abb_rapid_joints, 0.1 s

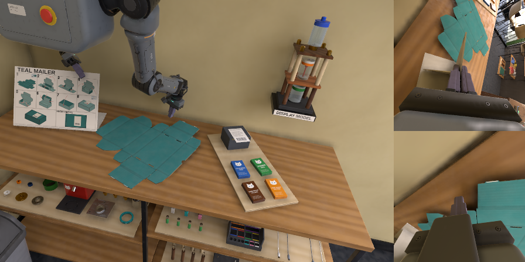R joints 18 -7 14 54 -3 -69 9, 514 -199 60, 6 20 -98, -29 -94 -21, 0. L joints 38 53 -58 81 -75 20 -138, 389 249 250, -23 -68 -69, -82 -24 51, 7. Torso joints 680. Base. Camera -681 -597 836, 81 16 -57, 26 -96 10
T_ROB_R: MoveAbsJ [17.9,-7.3,13.7,54.3,-2.9,-69.3,8.6], vmax, fine, tool0;
T_ROB_R: g_MoveTo 0.0;
T_ROB_L: MoveAbsJ [38.4,53.2,-58.1,80.8,-75.0,20.4,-138.3], vmax, fine, tool0;
T_ROB_L: g_MoveTo 7.0;
Set_torso [680.2];
Set_base [0.0,0.0,0.0];

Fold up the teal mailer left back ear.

T_ROB_L: MoveAbsJ [38.3,53.2,-58.1,80.9,-74.9,20.4,-138.3], vmax, fine, tool0;
T_ROB_L: g_MoveTo 0.0;
Set_base [0.0,-0.1,0.0];
